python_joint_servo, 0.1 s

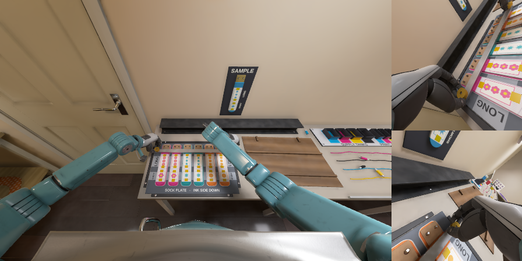R joints 34 2 -42 73 -17 -107 104, 489 -171 37, 3 -5 -100, 29 -96 5, 12, tips 17 33 124, 24 56 124, 5 66 126. L joints 27 42 -46 96 36 -46 15, 485 215 34, 5 -2 -100, -89 44 -6, 14, tips 14 -31 124, 23 -64 126, 6 -54 124. Torso joints 426. Base. Head 0 50. Camera 112 2 628, 64 0 -77, 0 -100 0
right.servo_j([0.593, 0.041, -0.729, 1.265, -0.302, -1.870, 1.821])
right.gripper.move(0.012)
right.move_thumb(0.017, 0.033, 0.124)
right.move_index(0.024, 0.056, 0.124)
right.move_middle(0.005, 0.066, 0.126)
left.servo_j([0.476, 0.734, -0.807, 1.676, 0.626, -0.803, 0.267])
left.gripper.move(0.014)
left.move_thumb(0.014, -0.031, 0.124)
left.move_index(0.023, -0.064, 0.126)
left.move_middle(0.006, -0.054, 0.124)
torso.move(0.426)
base.move(0.000, 0.000, 0.000)
head.move(0.001, 0.872)

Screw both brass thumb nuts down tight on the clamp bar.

right.servo_j([0.586, 0.046, -0.729, 1.276, -0.299, -1.880, 1.818])
right.gripper.move(0.000)
right.move_thumb(0.016, 0.038, 0.123)
right.move_index(0.023, 0.056, 0.124)
right.move_middle(0.006, 0.059, 0.124)
left.servo_j([0.477, 0.727, -0.808, 1.680, 0.625, -0.807, 0.273])
left.gripper.move(0.000)
left.move_thumb(0.015, -0.036, 0.123)
left.move_index(0.022, -0.059, 0.125)
left.move_middle(0.006, -0.054, 0.125)
head.move(0.000, 0.871)
